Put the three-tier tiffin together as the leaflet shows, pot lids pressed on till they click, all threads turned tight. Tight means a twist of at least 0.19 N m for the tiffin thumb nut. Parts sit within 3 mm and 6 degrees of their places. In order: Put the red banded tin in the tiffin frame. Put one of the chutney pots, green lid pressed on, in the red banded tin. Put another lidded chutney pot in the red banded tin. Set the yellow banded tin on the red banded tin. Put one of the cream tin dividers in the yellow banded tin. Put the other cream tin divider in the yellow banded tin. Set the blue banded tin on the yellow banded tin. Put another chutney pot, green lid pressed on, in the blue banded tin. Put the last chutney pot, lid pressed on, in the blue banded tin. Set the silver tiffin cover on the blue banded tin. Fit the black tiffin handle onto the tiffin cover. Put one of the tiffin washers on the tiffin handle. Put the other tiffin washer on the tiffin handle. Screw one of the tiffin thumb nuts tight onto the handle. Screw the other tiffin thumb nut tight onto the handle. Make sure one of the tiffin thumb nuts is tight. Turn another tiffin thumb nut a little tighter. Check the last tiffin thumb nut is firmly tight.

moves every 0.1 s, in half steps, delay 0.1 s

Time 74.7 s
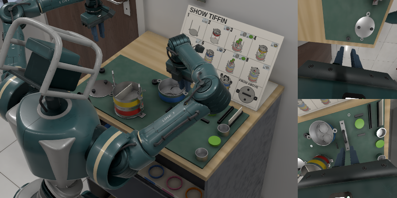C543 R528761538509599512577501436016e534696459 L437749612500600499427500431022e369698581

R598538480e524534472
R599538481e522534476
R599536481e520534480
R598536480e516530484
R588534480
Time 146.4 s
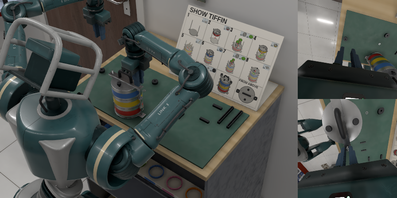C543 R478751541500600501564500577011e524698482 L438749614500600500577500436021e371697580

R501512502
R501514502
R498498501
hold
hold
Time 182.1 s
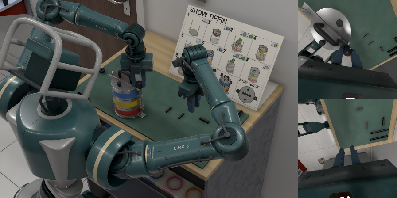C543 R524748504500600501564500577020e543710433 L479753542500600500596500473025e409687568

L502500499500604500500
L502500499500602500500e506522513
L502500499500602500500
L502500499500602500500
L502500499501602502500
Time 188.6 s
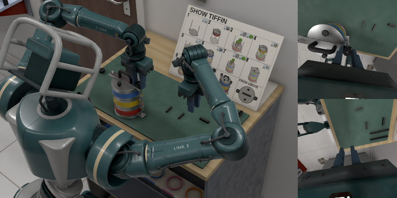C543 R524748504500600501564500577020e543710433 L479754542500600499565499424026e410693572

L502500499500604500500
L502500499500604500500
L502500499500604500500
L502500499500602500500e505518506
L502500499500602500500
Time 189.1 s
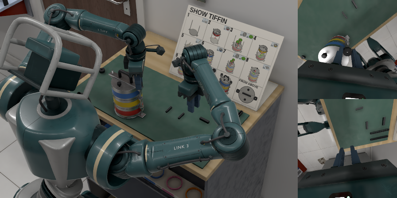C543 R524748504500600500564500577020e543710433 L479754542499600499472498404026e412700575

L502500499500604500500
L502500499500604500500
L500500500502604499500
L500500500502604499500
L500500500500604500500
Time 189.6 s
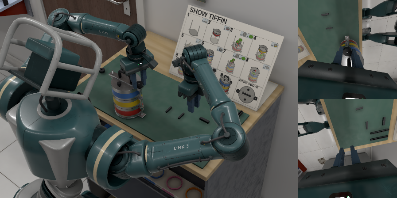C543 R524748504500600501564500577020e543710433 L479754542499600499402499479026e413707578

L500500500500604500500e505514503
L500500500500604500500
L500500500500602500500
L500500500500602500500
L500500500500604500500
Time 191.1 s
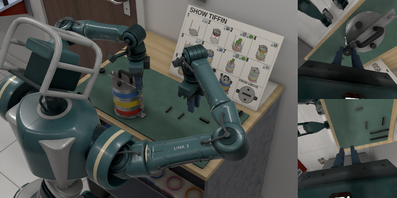C543 R524748504500600501564500577020e543710433 L478754542499600500505500600026e416715579

L500500500500448500500
L500500500500412500500
L500500500500398500500
L500498500500394500500
L500498500500394500500e492478496
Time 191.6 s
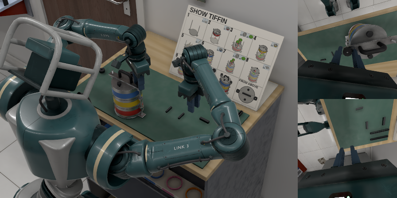C543 R524748504500600501564500577020e543710433 L478754542499600500442500582032e415712579

L500500500500394500500
L500500500500394500500
L500500500500394500500
L500500500502394499500
L500500500502394499500e492474494
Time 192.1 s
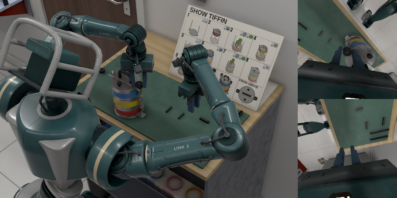C543 R524748504500600501564500577020e543710433 L479754542499600500401499485032e414707578

L502500499499394498500
L502500499499394498500
L500500500500394500500
L500498500500396500500
L500500500500396500500e494472490
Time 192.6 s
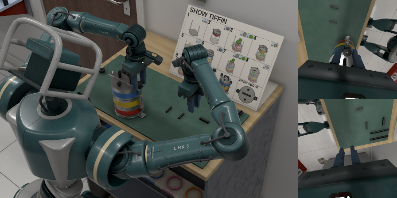C543 R524748504500600501564500577020e543710433 L479754542499600499451499413032e412701576

L501500502500394500500
L500500500500394500500
L500500500500402500500
L500500500500440500500
L500500500500480500500
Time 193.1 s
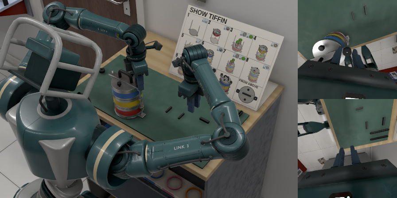C543 R524748504500600501564500577020e543710433 L479754542499600499543500410032e411695573

hold
L500500500500500500482
hold
hold
hold
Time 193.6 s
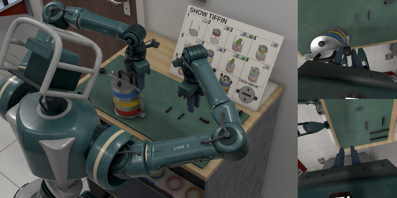C543 R524748504500600501564500577020e543710433 L479754542499600499545500410025e411695573

hold
hold
L502500499500536500500
L502500499500572500500e502512506
L500500500500584500500
L500502500500584500500
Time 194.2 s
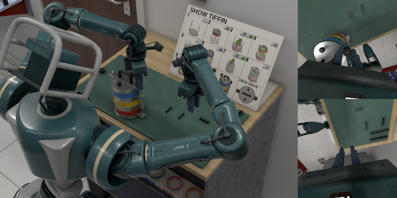C543 R524748504500600501564500577020e543710433 L479754542499600499504499400025e411697574

L500502500500584500500
L499504498500584500500
L500504500500586500500
L500506500500584500500
L500506500500578500500
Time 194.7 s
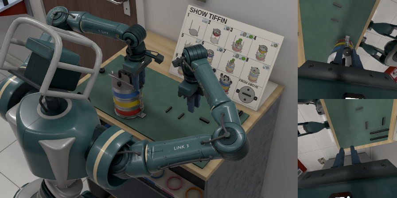C543 R524748504500600501564500577020e543710433 L479754542499600500431499428025e413703577

L500506500500572500500e501512504
L500506500500568500500
L500506500500568500500
L500506500500568500500
L500506500500566500500
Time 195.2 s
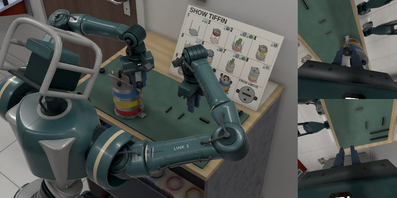C543 R524748504500600501564500577020e543710433 L479754542499600500401499486025e413707578

L500506500500568500500
L500506500500568500500
L500506500500568500500
L500506500500568500500
L500506500500568500500
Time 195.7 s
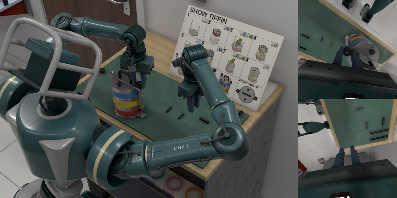C543 R524748504500600501564500577020e543710433 L478754542499600500412499548025e414711579

L500506500500568500500e501508502
L500506500500568500500
L500506500500568500500
L500506500500568500500
L500506500500568500500
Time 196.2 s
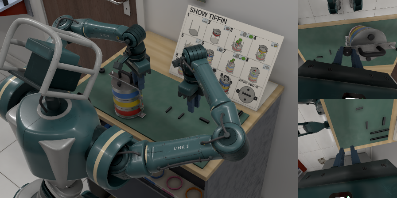C543 R524748504500600501564500577020e543710433 L478754542499600500459500591025e415713579

L500506500500568500500
L501506502500568500500
L500506500500568500500
L500506500500562500500
L500506500500538500500
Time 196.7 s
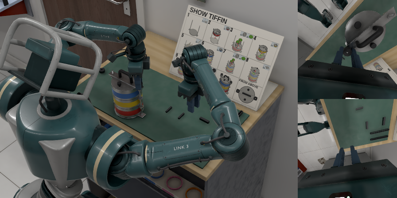C543 R524748504500600501564500577020e543710433 L478754542499600500520501598025e416717579

L500506500500514500500
hold
hold
L500502500
L500500500500500500510
L500500500500500500508
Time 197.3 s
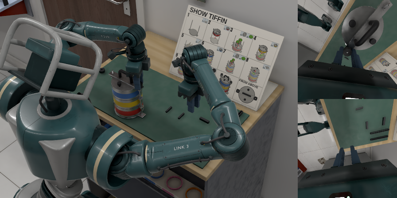C543 R524748504500600501564500577020e543710433 L478754542499600499527501596025e416717580

hold
hold
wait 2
L500482500
L500464500e498472494
L498448504500490500500e489448491
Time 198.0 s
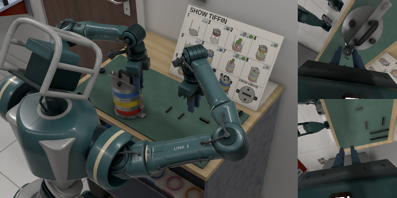C543 R524748504500600500564500577020e543710433 L478751542500600499527501596033e416714579

L494444508500480500504e484444490
L490456513500472500500
L490476516500468500500
L491490518500468500500
L492494515500472500500
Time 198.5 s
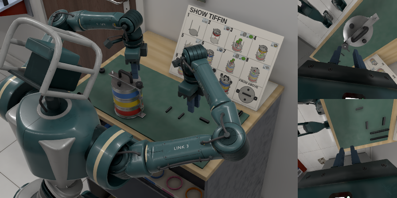C543 R524748504500600500564500577020e543710433 L476741546500600499502501600037e412706578

L492498512500474500500
L492500512500474500500e484482500
L492500515500472500500e477472498
L490498516500468500500e479478500
L490500516500464500500e483490501
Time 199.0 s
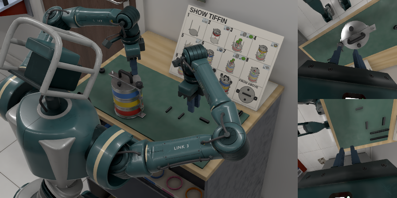C543 R524748504500600501564500577020e543710433 L474740549499600500475500597037e407701578

L491500518500462500500
L490500519500464500500
L489500517500464500500
L489500517500464500500
L489500517500464500500
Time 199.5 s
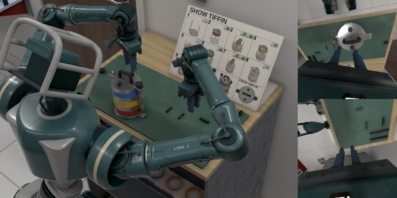C543 R524748504500600501564500577020e543710433 L471740554500600500445500584037e402701580

L489500517500464500500
L490500516500466500500
L492502515500470500500
L492504515500470500500e487492500
L492506515500468500500
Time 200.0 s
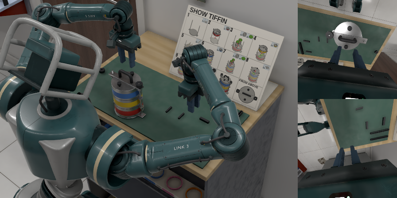C543 R524748504500600501564500577020e543710433 L468741558499600500422500562037e398700580

L490508516500466500500
L489512517500464500500
L489512517500464500500
L489512517500464500500
L490512519500464500500
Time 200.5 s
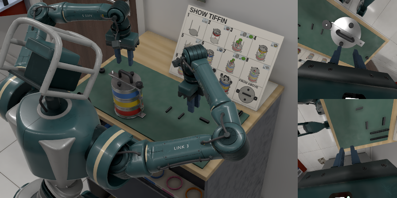C543 R524748504500600501564500577020e543710433 L465744563499600500404499529037e394700582

L490512519500464500500
L489512517500464500500e484496500
L490512516500464500500
L490510516500462500500
L489512517500464500500
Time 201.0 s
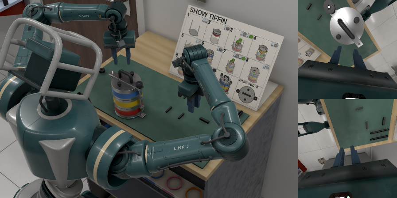C543 R524748504500600501564500577020e543710433 L462747568499600499400499494037e389700582

L489512517500464500500
L489512517500464500500
L490512519500464500500
L490512519500464500500
L490512519500464500500
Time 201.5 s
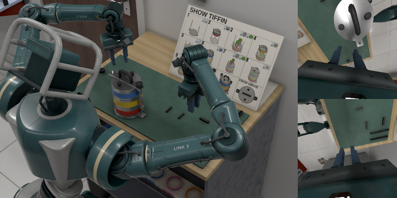C543 R524748504500600501564500577020e543710433 L459750572499600499407499464037e385701583

L489512517500464500500e487496500
L489514517500464500500
L490514516500464500500
L489514517500462500500
L489514517500462500500
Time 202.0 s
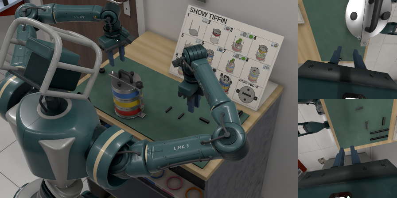C543 R524748504500600501564500577020e543710433 L456754577499600499425499434037e382702584

L490514516500464500500
L490514516500464500500
L490514519500464500500
L490514519500464500500
L489514517500464500500
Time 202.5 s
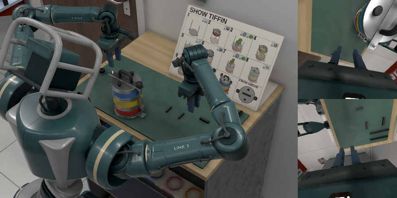C543 R524748504500600501564500577020e543710433 L453758582499600499453499412037e378703584

L489514517500464500500
L489514517500464500500
L489514517500464500500
L490514516500464500500
L491514518500464500500
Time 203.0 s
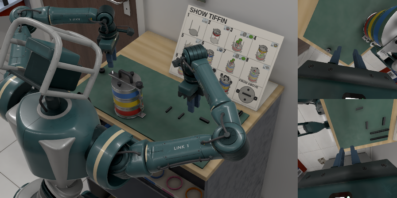C543 R524748504500600501564500577020e543710433 L450761587499600499486498401037e375705585

L490514519500464500500
L489514517500464500500
L489514517500464500500
L489514517500462500500
L489514517500462500500
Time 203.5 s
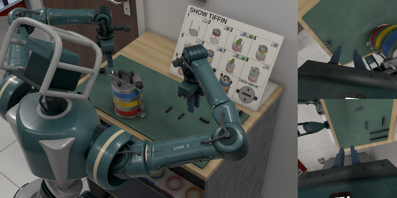C543 R524748504500600501564500577020e543710433 L447765592500600498520499402037e372707585

L489514517500464500500
L491514518500464500500
L491514518500464500500
L489514517501464502500e493498498
L489514517501464502500e493498498
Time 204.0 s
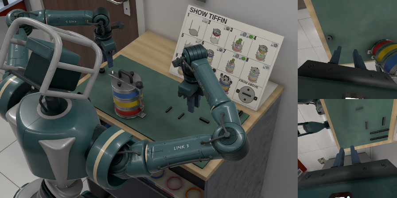C543 R524748504500600501564500577020e543710433 L444770597499600499556499417037e370708585

L490514516502464499500e492502499
L490514519502464499500e493504501
L489514517500464500500e493504501
L489514517500464500500e493506501
L489514517500464500500e494504500
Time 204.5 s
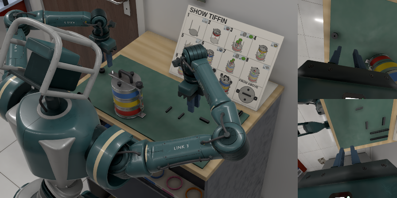C543 R524748504500600501564500577020e543710433 L441774602500600499581500441037e368709585

L489514517500464500500
L491514518500464500500
L490516516500462500500
L489514517500462500500
L490514519500464500500
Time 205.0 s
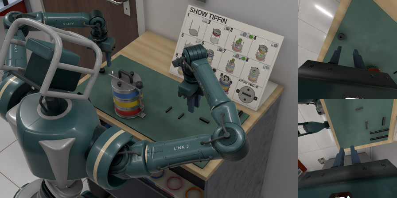C543 R524748504500600501564500577020e543710433 L438778606500600499596500474037e367710586

L490514519500464500500
L489514517500464500500
L489514517500464500500
L490512516500468500500
L492510512500472500500
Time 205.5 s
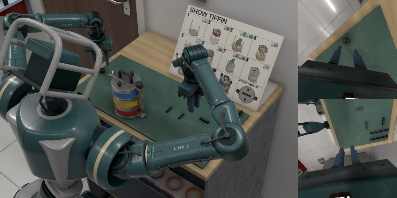C543 R524748504500600501564500577020e543710433 L435781611500600499600500504037e366712586

L495508510500480500500
L498506507500488500500
hold
L500500500
hold
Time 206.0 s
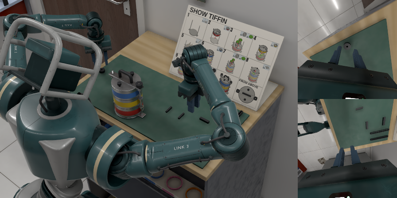C543 R524748504500600501564500577020e543710433 L434783613500600499598500517037e366713586

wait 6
L499510498502498499500e500496500
L499520498
L498534501500500500500e501516504
L498542501e502534509
L498534501
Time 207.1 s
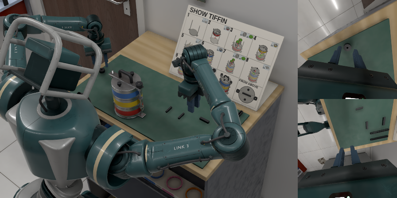C543 R524748504500600501564500577020e543710433 L434788612500600500598500518037e366716587

L500520500
L502508499
hold
hold
L500500500500500500477
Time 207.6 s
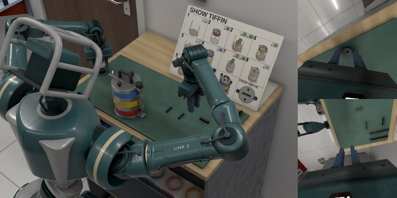C543 R524748504500600501564500577020e543710433 L434792612500600500598500518037e366717587

hold
hold
hold
hold
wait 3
L500486500
